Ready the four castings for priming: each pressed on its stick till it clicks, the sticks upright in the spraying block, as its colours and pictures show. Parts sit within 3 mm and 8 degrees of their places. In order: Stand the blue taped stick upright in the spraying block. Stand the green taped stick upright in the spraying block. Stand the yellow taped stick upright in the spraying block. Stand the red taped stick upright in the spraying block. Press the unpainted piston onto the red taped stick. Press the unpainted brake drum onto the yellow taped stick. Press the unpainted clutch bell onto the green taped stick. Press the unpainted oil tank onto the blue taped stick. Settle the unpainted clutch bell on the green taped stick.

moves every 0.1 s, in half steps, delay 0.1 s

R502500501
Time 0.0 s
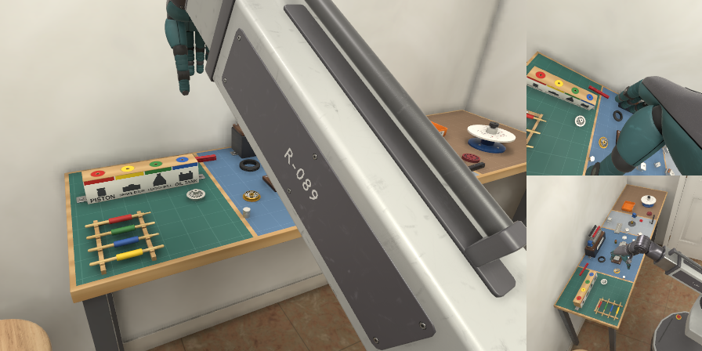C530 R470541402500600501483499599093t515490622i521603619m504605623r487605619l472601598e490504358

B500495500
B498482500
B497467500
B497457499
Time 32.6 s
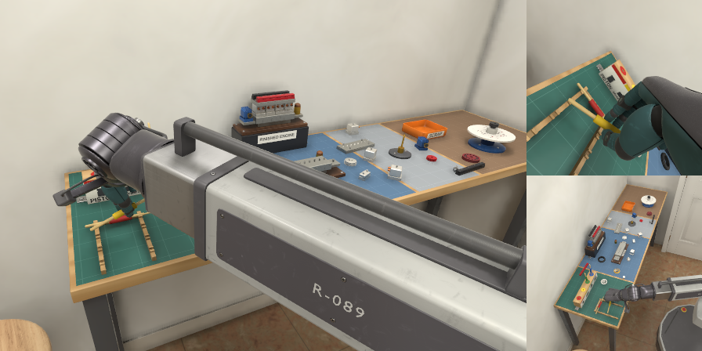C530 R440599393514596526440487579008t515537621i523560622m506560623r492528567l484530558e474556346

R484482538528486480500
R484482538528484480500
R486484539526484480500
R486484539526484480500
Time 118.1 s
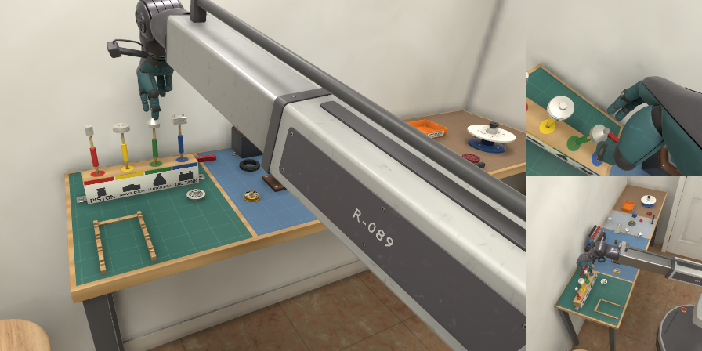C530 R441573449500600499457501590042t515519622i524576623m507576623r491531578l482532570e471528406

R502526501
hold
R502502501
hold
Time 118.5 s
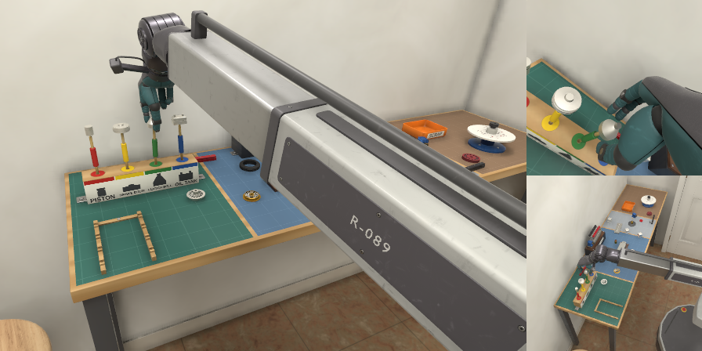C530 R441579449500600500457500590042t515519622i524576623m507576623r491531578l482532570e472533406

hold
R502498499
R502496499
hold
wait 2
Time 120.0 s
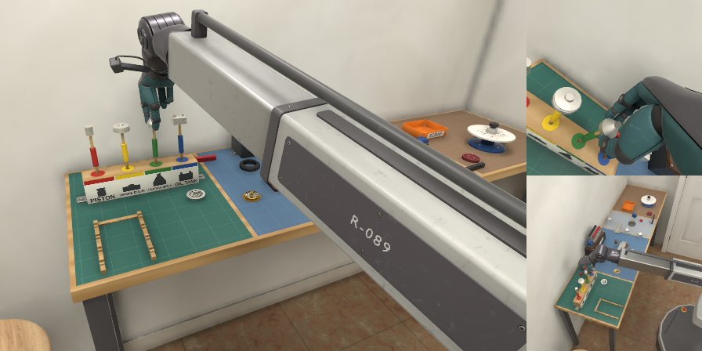C530 R441578449500600500457500590023t515527623i524565623m507565624r491531578l482532570e472533406

Rt501509497i499497499m500495498r500500499
Rt501515496i499496499m499493497r500499496l501499497
Rl502499496
R500498500t501512497i499495499r500499496
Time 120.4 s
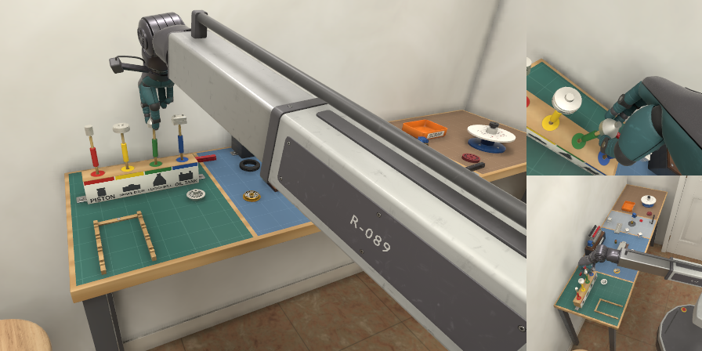C530 R441578449500600500457500590021t515528622i524564623m506564623r492531576l482531568e472533406

R498496499r500499496l502500496
R497494497501500504500r500499496l501499496
R497494497505500509500
R499494498505500509500r500499496l500499496
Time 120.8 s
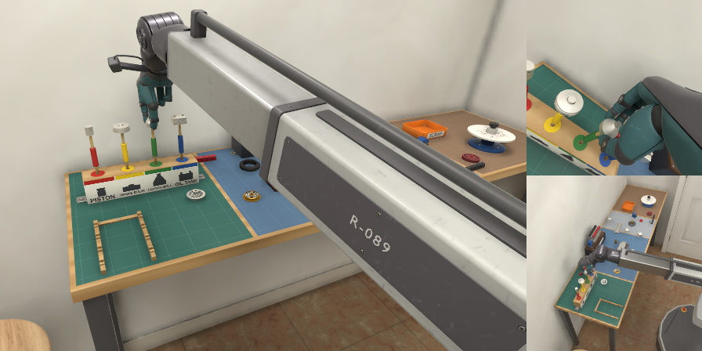C530 R441578448498600500457499590021t515529622i524564623m506564623r492529572l484530563e471533405

R502496499502500506500
R502498501t500513496i499494499m500493498r500499496
Rt500515495i499493498m500492497r500499496l501501498
Rt501516495i499492498m500491497r500500496
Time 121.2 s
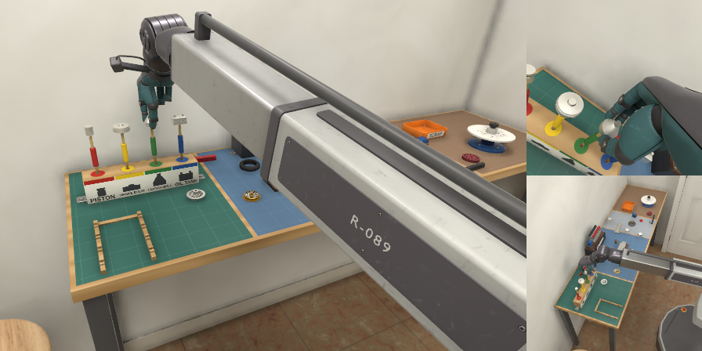C530 R440577448495600502457496590021t515529622i524564623m506564623r492528569l483530559e473533404

hold
Rr500500497l500501499
Rt501513496i499494499m500493497r500500497
R502502499t501511497i499495499m500493498
R501504498t501510497i499496499m500494498r500501498
R500504500t501509497r500501498
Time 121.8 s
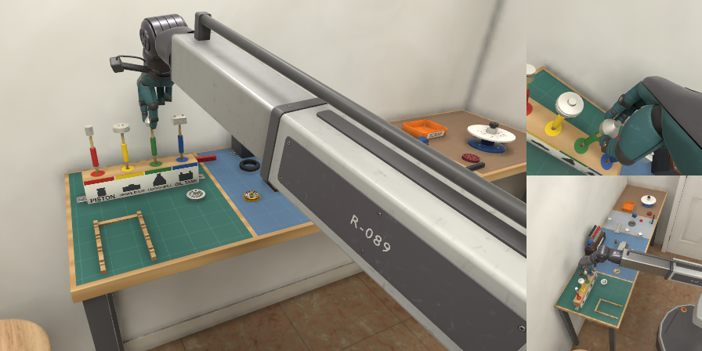C530 R440577448495600502457496590020t514529622i524564623m506564623r492528565l483531556e473534404

R501504502t501509498m500495498
Rt501508498i500496499l500500502
Rr499501500
Ri500497500l501500503
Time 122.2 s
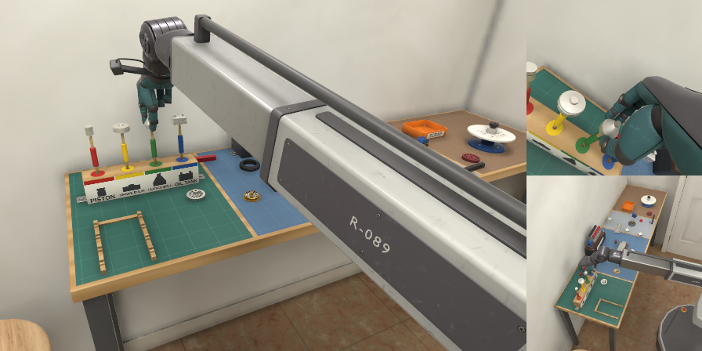C530 R440578447495600502457496590021t515528622i524564623m506564623r492529564l483531557e473534404

Rt501508498r499500501
Rt500504499i499498500m500498499l500500501
Rt500501500i500500499m500499500r500500499l500500499
Rt500499500m500501500
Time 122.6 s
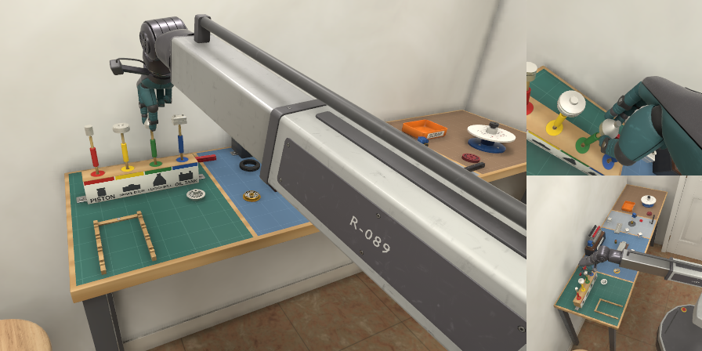C530 R440578447495600502457496590022t515528622i524565623m506564623r492529566l483531558e473534404

Ri500501500
Rt500499500i500501500m500501500
Rt500499500i500502500m500501500
Rt500495500i500504500m500504500
Rt500493500i500508500m500509500r500500503l500500502
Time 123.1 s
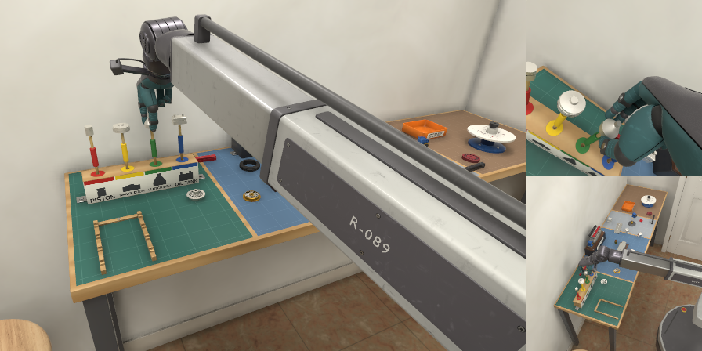C530 R440578447495600502457496590025t515526622i524566623m506566623r492529565l483531557e473534404

Rl500499506
Rt500497500i500505500r500499507l500500510
Rr500500506l500500506
Rr500500505
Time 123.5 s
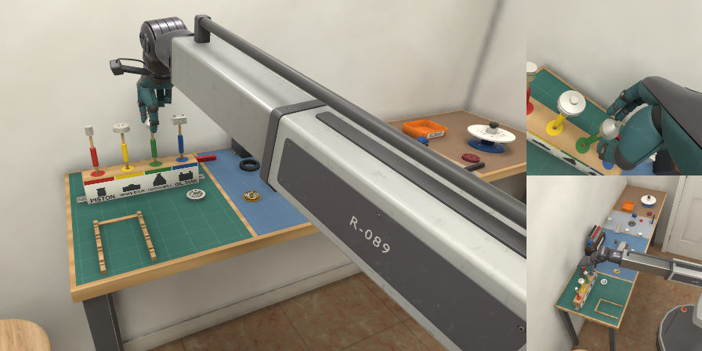C530 R440578447495600502457496590039t515520622i524574623m506574623r492529570l482530562e473535404

R502492499r500501503l500501502
R502476499r499501503l500501502
R504458501r499502503l500501505
R512442499
